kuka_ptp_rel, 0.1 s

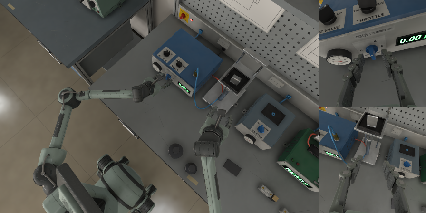R joints 106 34 -70 84 -111 84 40, 727 -140 287, 74 11 -67, 15 -99 0, 52. L joints 81 42 -73 95 -137 69 54, 767 195 63, 79 2 -62, 0 -100 -3, 44. Torso joints 229. Camera 416 -110 1061, 21 21 -96, 69 -73 -1

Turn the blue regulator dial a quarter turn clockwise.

; hold
